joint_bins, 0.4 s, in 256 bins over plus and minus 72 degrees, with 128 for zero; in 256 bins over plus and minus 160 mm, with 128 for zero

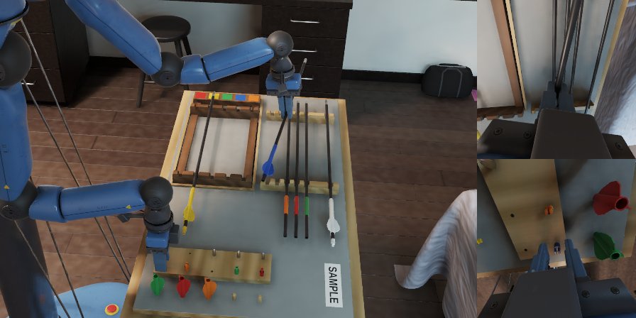R joints -5 -12 113 0 -101 4, 359 -191 56, 0 0 -100, 1 -100 0, 28. L joints 12 33 74 3 -100 70, 645 323 174, 15 -2 -99, 98 -16 15, 8. Torso joints 793. Base. Camera 626 -1285 1229, -6 79 -61, 100 9 1

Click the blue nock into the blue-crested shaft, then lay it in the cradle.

128 128 126 128 130 128 0 128 128 128 128 128 128 0 128 128 128 128
